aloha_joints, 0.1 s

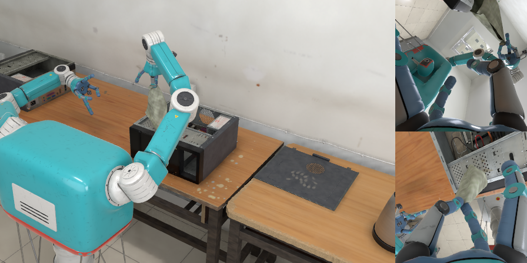R joints 116 25 -54 59 90 -101 -140, 532 14 373, 28 20 -94, -87 -35 -34, 0, tips 0 -4 125, 75 0 122, 0 8 125, -75 0 122. L joints 49 72 -28 83 -22 84 13, 463 290 263, -13 -98 -16, 99 -14 0, 28, tips 0 21 123, 96 0 108, 0 -21 123, -96 0 108. Torso joints 325. Camera -761 -968 1137, 73 44 -52, 53 -85 3
[0.849, 1.254, -0.496, 1.442, -0.384, 1.474, 0.235, 0.22, 0.000, 0.021, 0.123, 0.096, 0.000, 0.108, 0.000, -0.021, 0.123, -0.096, 0.000, 0.108, 2.017, 0.432, -0.937, 1.038, 1.563, -1.757, -2.444, 0.00, 0.000, -0.004, 0.125, 0.075, 0.000, 0.122, 0.000, 0.008, 0.125, -0.075, 0.000, 0.122, 0.325]

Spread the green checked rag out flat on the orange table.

[0.849, 1.241, -0.498, 1.452, -0.388, 1.454, 0.235, 0.20, 0.000, 0.020, 0.123, 0.096, 0.000, 0.108, 0.000, -0.020, 0.123, -0.096, 0.000, 0.108, 2.028, 0.449, -0.889, 1.142, 1.607, -1.796, -2.503, 0.00, 0.000, 0.007, 0.119, 0.076, 0.000, 0.122, 0.000, -0.009, 0.115, -0.075, 0.000, 0.122, 0.325]
